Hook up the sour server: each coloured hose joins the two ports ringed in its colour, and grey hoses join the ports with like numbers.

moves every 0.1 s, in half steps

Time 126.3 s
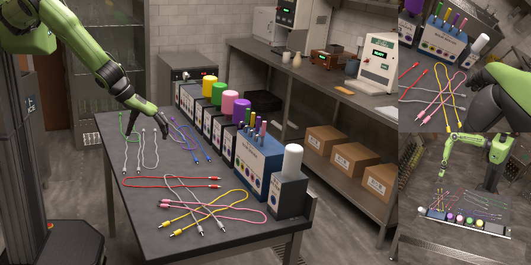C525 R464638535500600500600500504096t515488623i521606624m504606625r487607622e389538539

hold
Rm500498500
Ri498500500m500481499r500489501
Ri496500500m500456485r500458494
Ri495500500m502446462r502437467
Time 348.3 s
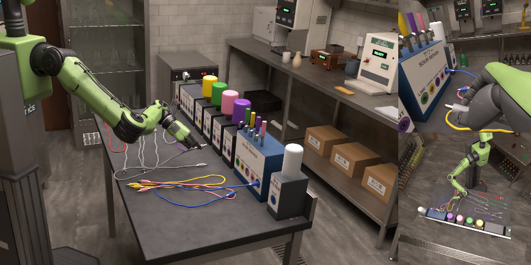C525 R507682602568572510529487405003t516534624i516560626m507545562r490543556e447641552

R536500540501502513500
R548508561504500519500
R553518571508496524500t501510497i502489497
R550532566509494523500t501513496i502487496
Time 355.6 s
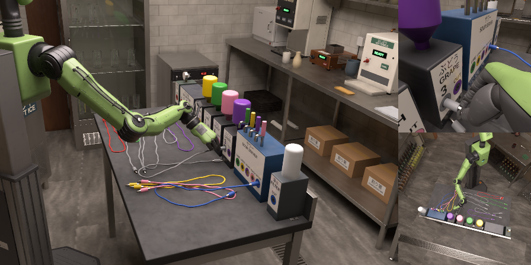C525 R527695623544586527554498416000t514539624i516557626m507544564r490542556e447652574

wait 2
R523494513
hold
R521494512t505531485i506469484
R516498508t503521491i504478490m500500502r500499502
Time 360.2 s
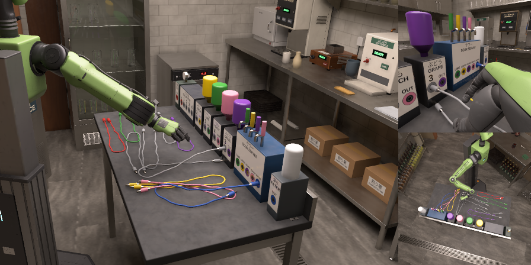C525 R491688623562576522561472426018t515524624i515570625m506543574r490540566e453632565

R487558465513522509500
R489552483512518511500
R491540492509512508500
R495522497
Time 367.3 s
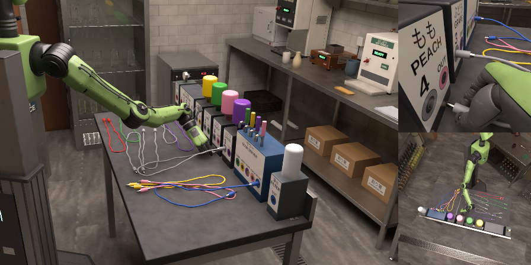C525 R520710643547586519529505405004t515533625i515561626m506543574r490540566e444652604

Rt502517494i504481493r500500497
Rt502519493i503481493m500500497r500500497
Rm500500497r500500497
Rm500500497r500500497
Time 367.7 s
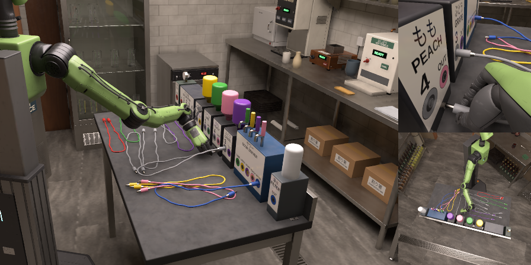C525 R520710644547586519529505405002t514534624i516559625m506544571r490540562e444652604

R500504500m500500497r500500497
Rm500500497r500501497
hold
R500500500m500500497r500501498
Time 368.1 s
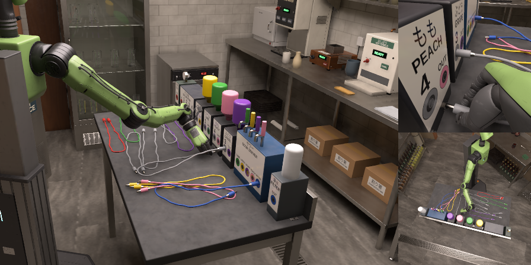C525 R520710644547586519529505405002t514534624i516559625m507544567r490541558e444652604

R498480499498500496500
R495452497497500491500t503515495i503485494m500500497r500501498
R486430496494498487500t502509498i501490497m500501498
R476420493494498484500t502508498i501492498m500501498r500501499
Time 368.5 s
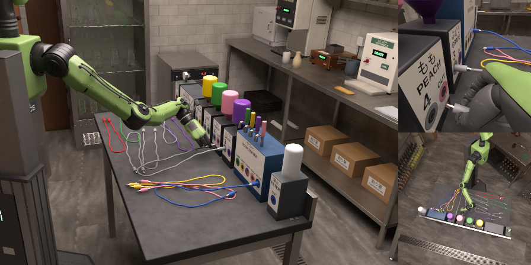C525 R518699643553583516530499405004t515533624i516559626m507544563r490542556e446651599

R467422492495496482500t502509497i501491497
R457430493495494482500t502511496i502489496
R446444491497490483500t502513496i502487495
R440458489501486484500t502515495i503486495
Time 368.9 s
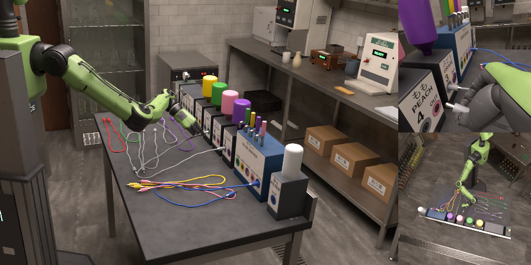C525 R509685641563576518536493407004t515533624i516559625m507545563r490543556e449647588

R443476489503486488500t502517494i503484494
R449490490503486492500t502519493i503482493
R470496495502490497500
Rt501513496i501488496
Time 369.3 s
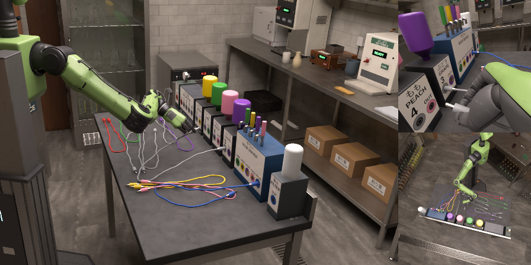C525 R500682640565572525543492410003t515534624i516559625m507545563r490543556e450644579

Rt501511497i501490497
R499502502t501508498i501493498
hold
Ri501492497
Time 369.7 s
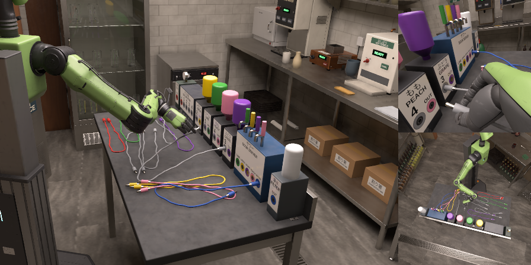C525 R500682640565572525543492410004t515533624i516560626m507545563r490543556e450644579

hold
B501500502
B509500512
B522501528
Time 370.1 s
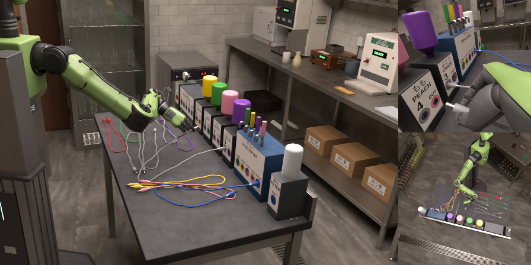C525 R499682646564572527546493411004t515533624i516560625m507545563r490543556e450645583

R499500509 B536501544
B546502553
B550502560
B550502560
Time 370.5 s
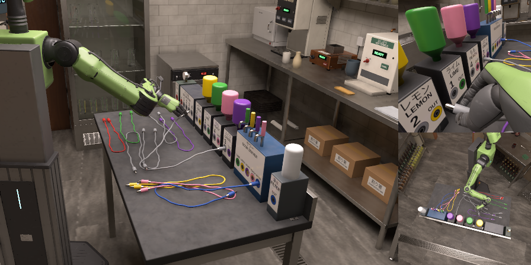C525 R487683695558572537560492420004t514533624i516560625m507545563r490543556e450645619

R498496496 B544502554
B533501542
B519500525
R501498491
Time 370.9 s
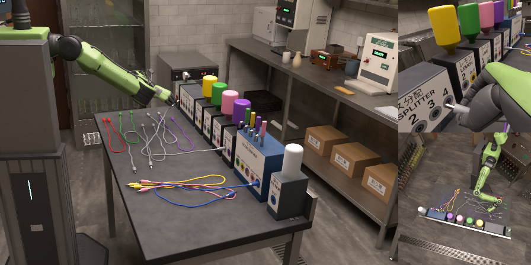C525 R475683723554572543568492427004t514533624i516560625m507545563r490543556e445645649

R503498488
hold
hold
R498500506500500500500t503509498
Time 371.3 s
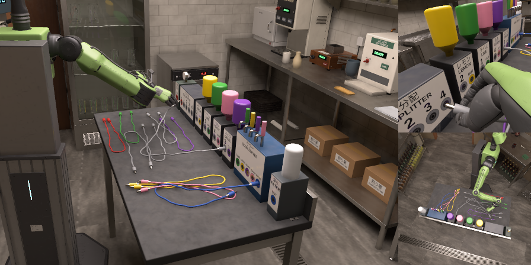C525 R475682721554572543568492427004t514533624i516560625m507545563r490543556e445644648

hold
hold
hold
hold
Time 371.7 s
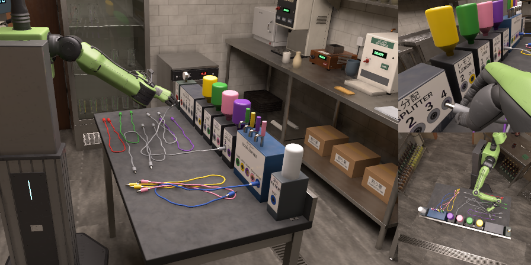C525 R475682721555572543568492427004t515533624i516560625m507545563r490543556e445644648

hold
R512506508498508503500
R524512514496514507500
R531516518493520510500
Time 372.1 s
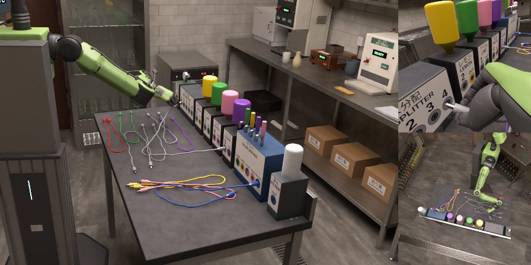C525 R478684723555574539564493424004t515534624i516560625m507545563r490543556e444646652

R531518518493524514500
R527522518492524516500t503510497i501491498
R522522517492524519500t503509497i501492498
R513520516491522521500t503511497i502490497
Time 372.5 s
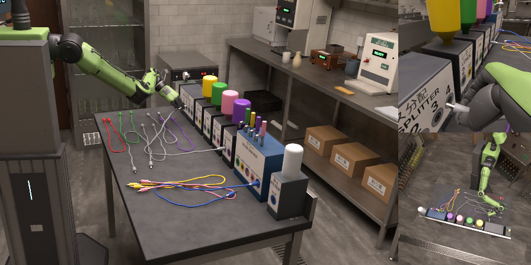C525 R484689726550584523548495412003t515534624i515560626m507545563r490543556e437649664

R503520517490520522500t503512496i502487495
R497518515492516523500t503510497i502489496
R491516513494514520500t502508498i501491498
R491512511494510516500
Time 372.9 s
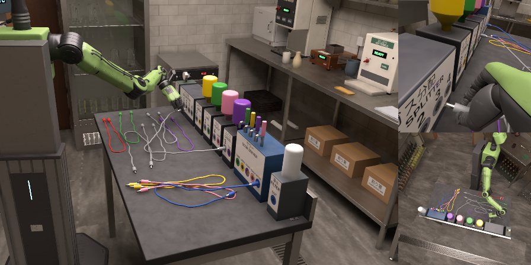C525 R483694729538592512538497408003t515534624i516560626m507545563r490543556e432648677

R490508508496506514500i501491497
R494504506497504508500
hold
hold
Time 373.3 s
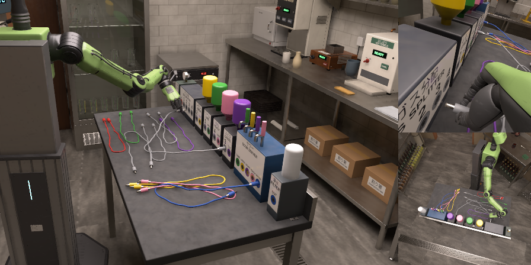C525 R482695730533594510536497407004t515534624i516560625m507545563r490543556e430647681

hold
hold
hold
R500498500
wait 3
R509500501
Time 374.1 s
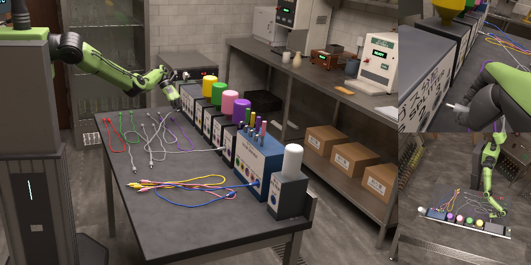C525 R482695730533594510536497407004t515534624i516560625m507545563r490543556e430647681

R519502503502500501500
R519502503
R514500504502500501500
R513498506503500499500
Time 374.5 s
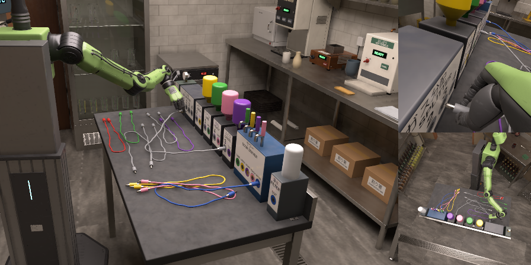C525 R486695731532594511536499407004t515534624i516560625m507545563r490543556e431645682

R511498505503502499500
hold
R502498501500500500500
Rt504509498i501492498
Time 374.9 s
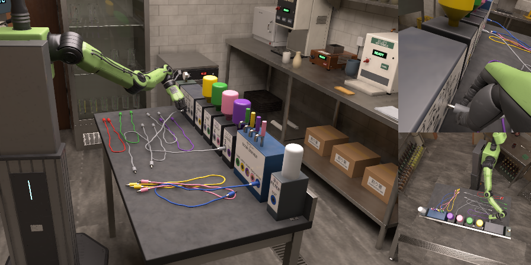C525 R487695731532594512536500407004t515534624i516560625m507545563r490543556e431644683

hold
R502500501t504512496i502488496
R503500502502502501500
R505500503t504513495i503486495
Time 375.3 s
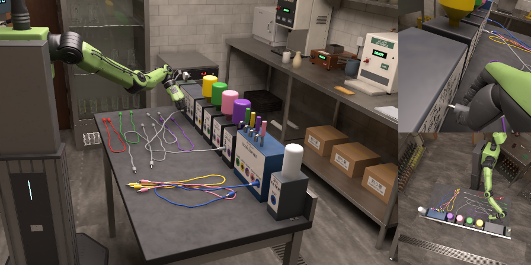C525 R487695731532594512536500407003t515535624i515560626m507545563r490543556e431644684

R506498506504504501500t504515495i503483494
R507498507504504501500t504518493i503480492
R510500507t505520492i504477490
R512500508504502501500t506522491i505475489
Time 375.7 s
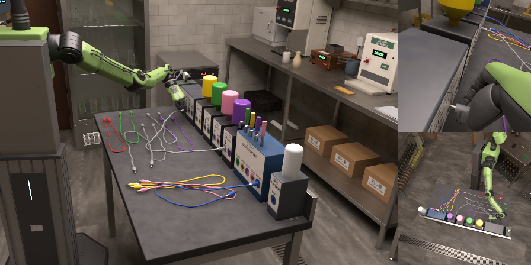C525 R488695732532594513533502406002t514536623i516560626m507545563r490543556e431642685

R512500508t506524489i505472487
R507500507
R508500506
R508500506t506524490i505473488
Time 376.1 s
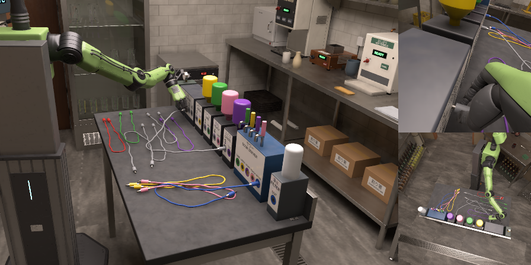C525 R489695733531594514532504405001t515536623i516560626m507545563r490543556e431642686

hold
hold
hold
R502500504t503512496i502485495
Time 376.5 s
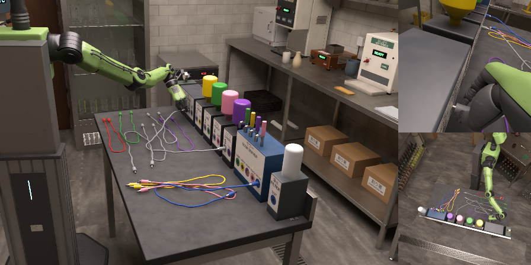C525 R489695733531594514532504405001t514536623i515560626m507545563r490543556e431641686

R501500503t500499500i500499500
R498500503t500499500i500501500
R494500501498498499500t500497500i500502500
R491502496499492494500t500496500i500502499
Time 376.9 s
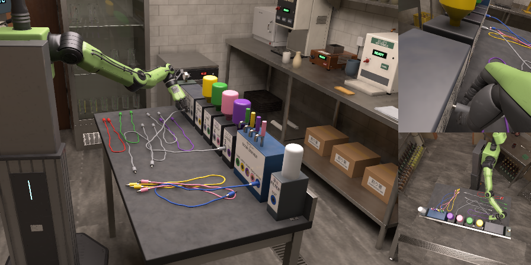C525 R489694733532594514533503406005t514535623i515564626m507545563r490543556e431642685

R488502492499486487500t500495500i500503499m500500502r500499502
R484500492500484486500t501496501m500497504r500499505
R482502491502484487500t501497501i500501500m500499507r500499505
R487504491503484488500m500500504r500499506
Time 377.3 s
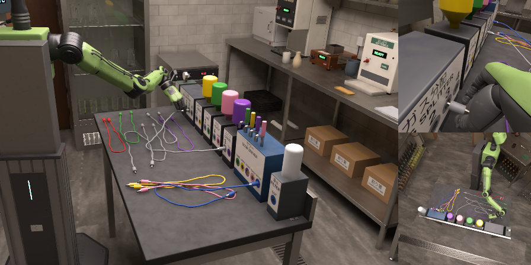C525 R486695731539590518543500410010t515529624i515567625m507543567r490542560e432648676

R490504493506484487500t500499500m500500503r500499505
R490504493506484487500t500499500i500499500m500500502r500499504
R488504492505484489500
R492502494503490495500m500500502
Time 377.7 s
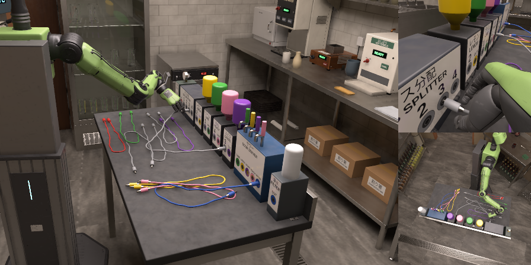C525 R484695730544585527554499416012t515528624i515566625m507543570r490540565e435651667

Rm499500502
R499500502500500500500m499500502
Rm500500502
Rt500504500i500496500m500501502
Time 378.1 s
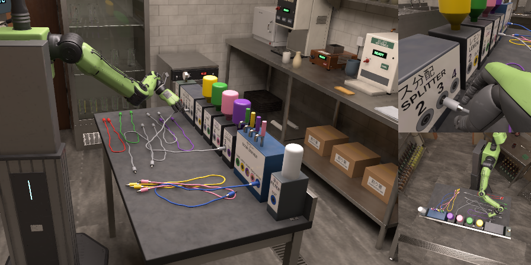C525 R483696730545585528555499417012t515528624i515566625m506543572r490540566e435651666

Ri500495500m500501502
Rt500504500i500495500
Rt500504500i500494500
Rt500504500i500494500
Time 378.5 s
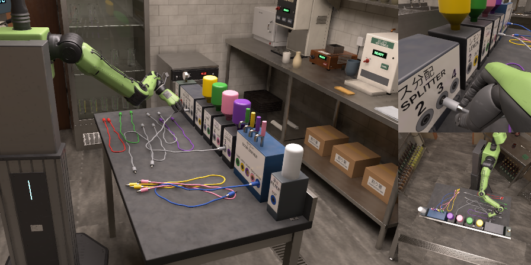C525 R483696730545585528555499417004t515533624i515560626m506544574r490540566e435651666

Rt500504500i501494500
Rt500504500i501493499
Rt500504500i500498499
Rt500504499i501492498
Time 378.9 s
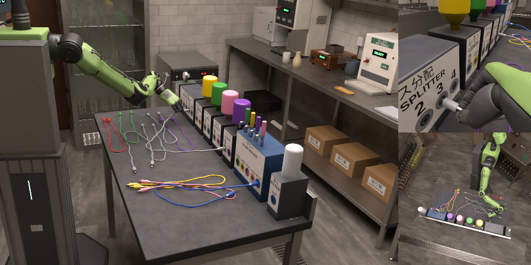C525 R483695730545585528555499417000t515536625i516557626m506544574r490540566e435651666

Rt502516494i504480493m500500498r500500498
Rt503526488i506470486m500500497r500500497
Rt503528487i504469484m500500497r500500497
Rt502530486i503467482m500500497r500500497
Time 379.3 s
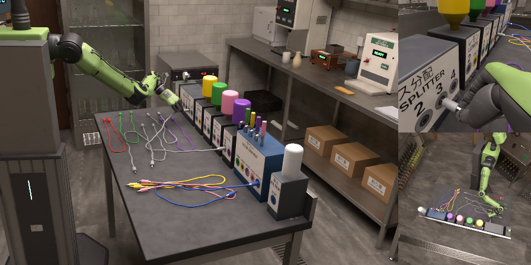C525 R483695730545585528555499417000t515538624i517555626m506544571r490540562e435651666

Rm500500497r500500497
R501500503t504530486m500500497r500500497
R503500502m500500497r500501497
R507500504m500500497r500501497
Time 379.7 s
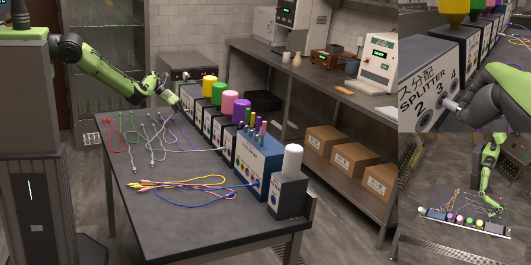C525 R483695730545585528555499416000t515538624i516555626m506544567r490541558e435651666

R510498507m500500497
R515496510m500500497r500501498
R522496514503498499500m500500497
R527496518m500501498r500501499
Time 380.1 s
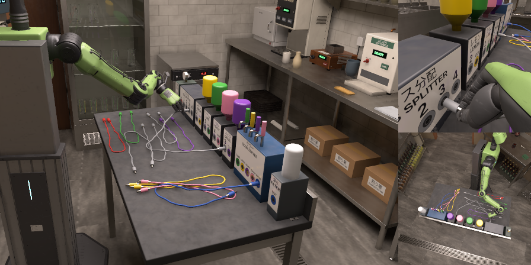C525 R484695731544585528555499417000t514538624i516555626m506544564r490542556e435651667

R528496516
R524496514
R523496513
hold
hold
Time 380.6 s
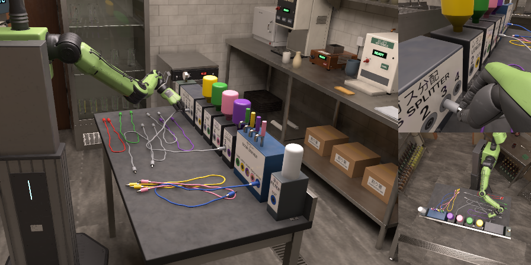C525 R485694731544585528555499416000t513538624i516555626m506545563r490543556e435650668

R518500509t505527488i506470485r500500501
R510504507t503511495i502487494m500499505r500499504
R503504502501498498500t502493500i500507499m500497507r500500507
R497502501t502487500i499514499m500499505r500500507
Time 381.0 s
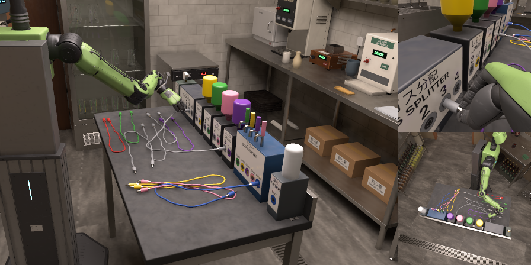C525 R485695731544585528555499417000t514536624i516556625m506543568r490542560e435651667

R492500497t501486501i499515500m500500503r500499505
R489494495499500497500t500491501i499512500m500500502r500498504
R487478491503494492500t500497500i500503500m500500502
R486464488504488486500i500499500m500500502
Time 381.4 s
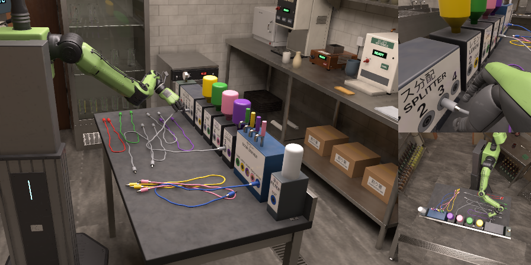C525 R483693730546583530557498418019t515524624i515572625m506543571r490540566e436651664

R483458482505482482500t500501500m500500502
R478458476503476481500m500500502
R472468470499472483500i500499500m500501502
R473482468496470485500
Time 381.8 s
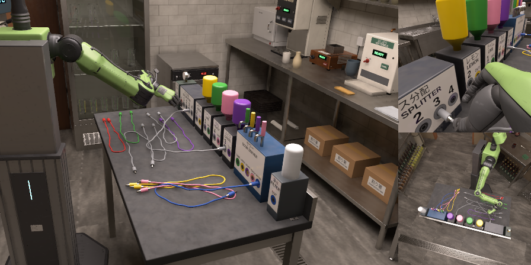C525 R479685726551577539568492427017t515524624i515570625m506543573r490540566e444646652

R476494472492472490500
R481502478490478493500
R489502488493488496500
R497500498498496499500
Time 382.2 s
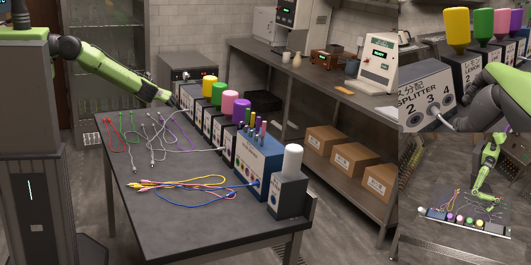C525 R474684720549575544579483441017t515524624i515570625m506544574r490540566e449640645

hold
hold
hold
B494500500
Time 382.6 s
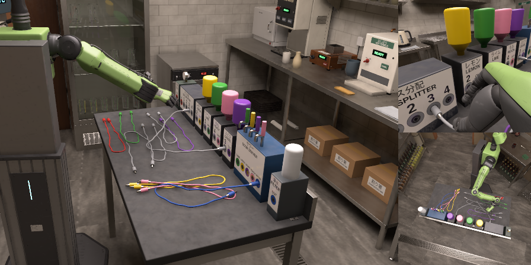C525 R474684720549575544580483442017t515524624i515570625m506544574r490540566e448640645

B484500500
B473500497
B463501493
B454501492
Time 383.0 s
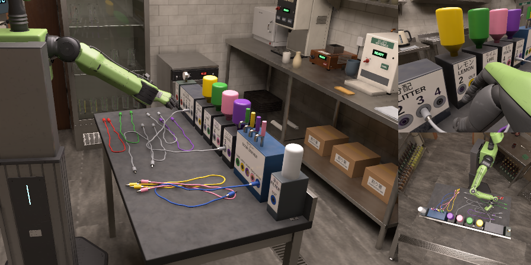C525 R475684712548575544580483443017t515524624i515570625m506544574r490540566e450640635

B447501494
B441501496
B436501496
B434501497
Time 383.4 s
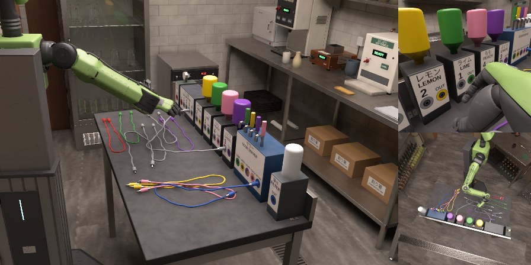C525 R479684686548575544580483442017t515524624i515570625m506544574r490540566e454640610

B434501498
B436501499
B439501499
B445501500
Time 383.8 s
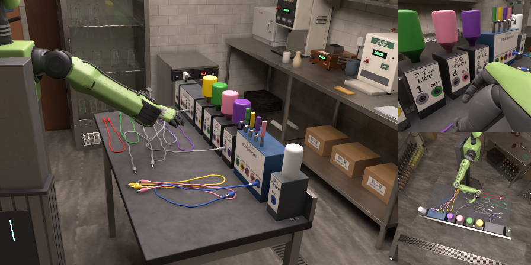C525 R484684657549575544580483442017t515524624i515570625m506544574r490540566e458640581

B452501500
B460501501
B469501502
B480501502
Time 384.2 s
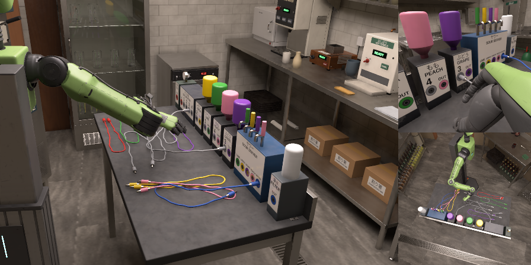C525 R487683638549575544579483442017t515525624i515570625m506544574r490540566e461640562

B491501502
B494501495
R499502504 B488501480
B478502462
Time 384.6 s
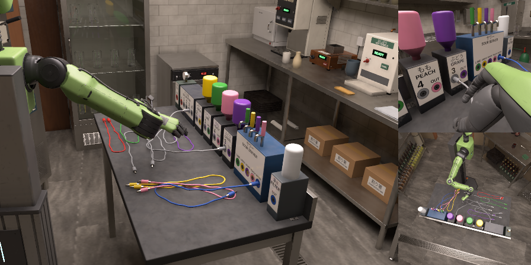C525 R488684634549575543579483441017t515524624i515570625m506544574r490540566e462640555

R503498488 B469503448
R502498487 B463503441
R499498494 B460503439
B461503439
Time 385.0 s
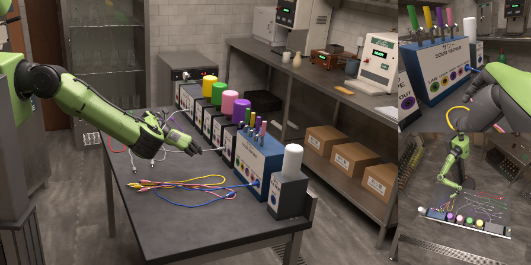C525 R506684587557575533566483427017t515524624i515570625m506544574r490540566e465640519

B465503444
B472502456
B481501471
R498500506 B492501487
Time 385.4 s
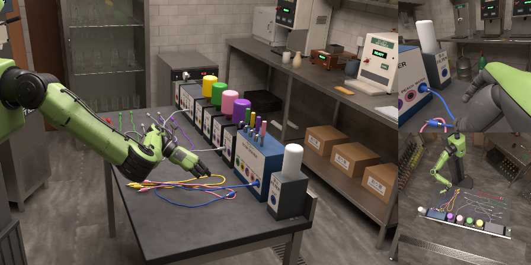C525 R513684551561575525555483418017t515525624i515570625m506544574r490540566e463640490

R498500511
hold
hold
hold
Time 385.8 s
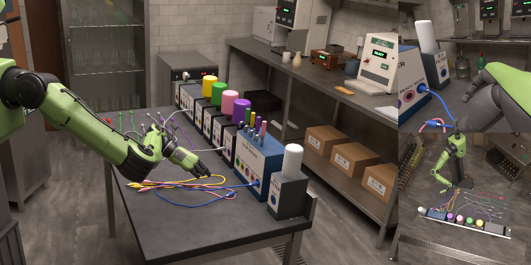C525 R513684553561575525555483418017t515525624i515570625m506544574r490540566e463640490

hold
hold
R501500503
hold
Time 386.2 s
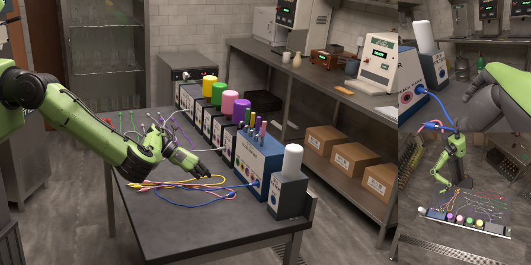C525 R513684552561575525554483418017t515525624i515570625m506544574r490540566e463640489

hold
R519502503 B500500500
R541508508
R552520508502498501500
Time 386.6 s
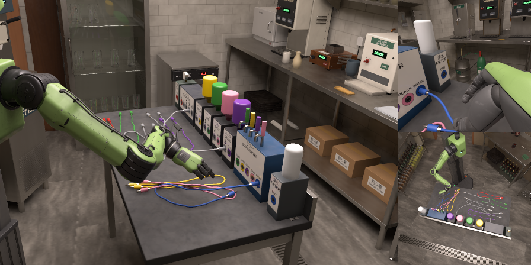C525 R518684552561575525554483418017t515525624i515570625m506544574r490540566e463640491

R553532506502496504500
R542544502503496507500
R527548499504496508500
R513546499504496508500
